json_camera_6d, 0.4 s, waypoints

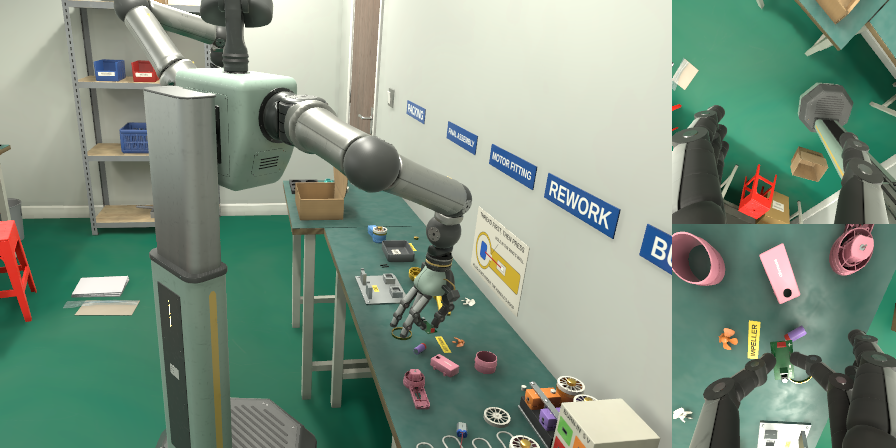R 220 233 1266, -8 93 35, -93 6 -37, 15, tips 0 -18 145, 23 78 145, 0 14 146, -23 80 144. L -401 -358 1906, -4 94 35, 71 27 -65, 126, tips 0 76 145, 23 -74 147, 0 -74 147, -23 -74 147. Base. Camera 727, 4 -94 -35
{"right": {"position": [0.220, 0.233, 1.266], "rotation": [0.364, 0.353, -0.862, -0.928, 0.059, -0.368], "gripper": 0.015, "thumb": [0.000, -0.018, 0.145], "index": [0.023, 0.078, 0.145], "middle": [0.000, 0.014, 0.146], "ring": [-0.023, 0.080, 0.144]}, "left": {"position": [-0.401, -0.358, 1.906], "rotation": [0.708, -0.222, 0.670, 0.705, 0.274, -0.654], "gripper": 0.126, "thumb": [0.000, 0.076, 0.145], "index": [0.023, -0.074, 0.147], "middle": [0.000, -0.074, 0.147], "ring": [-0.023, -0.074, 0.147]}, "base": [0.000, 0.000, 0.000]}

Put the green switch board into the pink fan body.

{"right": {"position": [0.188, 0.284, 1.132], "rotation": [0.171, 0.356, -0.919, -0.982, -0.014, -0.188], "gripper": 0.000, "thumb": [0.000, -0.010, 0.142], "index": [0.023, 0.078, 0.145], "middle": [0.000, 0.001, 0.141], "ring": [-0.023, 0.080, 0.145]}, "left": {"position": [-0.402, -0.358, 1.906], "rotation": [0.708, -0.222, 0.671, 0.705, 0.274, -0.654], "gripper": 0.126, "thumb": [0.000, 0.076, 0.145], "index": [0.023, -0.074, 0.147], "middle": [0.000, -0.074, 0.147], "ring": [-0.023, -0.074, 0.147]}, "base": [0.000, 0.000, 0.000]}
